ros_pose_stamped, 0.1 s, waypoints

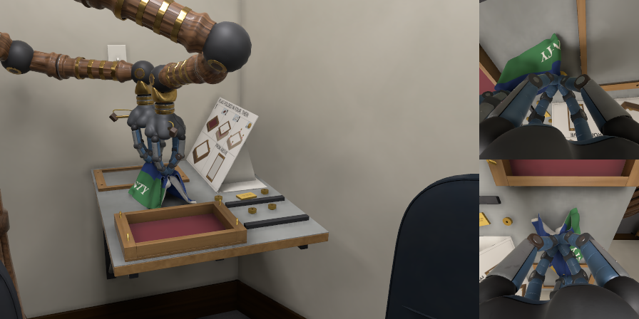R 427 -368 127, 1 0 -100, 14 99 0, 0, tips 0 -8 178, 11 1 179, -2 11 177, -17 1 177. L 533 -259 126, -6 -8 -100, 35 93 -9, 5, tips 0 8 178, 11 -1 179, 0 -17 177, -10 -1 178. Base. Camera -886 -980 587, 92 26 -29, 28 -96 1
right_pose: {position: {x: 0.4271, y: -0.3685, z: 0.1271}, orientation: {x: 0.072, y: 0.997, z: -0.001, w: 0.004}}
right_gripper: {position: 0.0000}
right_thumb: {thumb_x: 0.0000, thumb_y: -0.0078, thumb_z: 0.1781}
right_index: {index_x: 0.0108, index_y: 0.0008, index_z: 0.1786}
right_middle: {middle_x: -0.0018, middle_y: 0.0112, middle_z: 0.1766}
right_ring: {ring_x: -0.0167, ring_y: 0.0014, ring_z: 0.1774}
left_pose: {position: {x: 0.5334, y: -0.2593, z: 0.1261}, orientation: {x: -0.179, y: -0.983, z: 0.043, w: 0.022}}
left_gripper: {position: 0.0053}
left_thumb: {thumb_x: 0.0000, thumb_y: 0.0076, thumb_z: 0.1784}
left_index: {index_x: 0.0106, index_y: -0.0015, index_z: 0.1786}
left_middle: {middle_x: -0.0004, middle_y: -0.0173, middle_z: 0.1774}
left_ring: {ring_x: -0.0096, ring_y: -0.0014, ring_z: 0.1777}
base: {forward: 0.0000, left: 0.0000, turn_left: 0.000}

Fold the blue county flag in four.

right_pose: {position: {x: 0.4272, y: -0.3748, z: 0.1451}, orientation: {x: 0.042, y: 0.999, z: -0.001, w: 0.003}}
right_thumb: {thumb_x: 0.0000, thumb_y: 0.0134, thumb_z: 0.1637}
right_index: {index_x: -0.0207, index_y: 0.0004, index_z: 0.1559}
right_middle: {middle_x: 0.0000, middle_y: -0.0170, middle_z: 0.1567}
right_ring: {ring_x: 0.0119, ring_y: -0.0004, ring_z: 0.1582}
left_pose: {position: {x: 0.5254, y: -0.2572, z: 0.1450}, orientation: {x: -0.143, y: -0.988, z: 0.056, w: 0.030}}
left_gripper: {position: 0.0000}
left_thumb: {thumb_x: 0.0000, thumb_y: -0.0142, thumb_z: 0.1632}
left_index: {index_x: -0.0212, index_y: 0.0001, index_z: 0.1552}
left_middle: {middle_x: 0.0003, middle_y: 0.0114, middle_z: 0.1582}
left_ring: {ring_x: 0.0202, ring_y: 0.0003, ring_z: 0.1566}
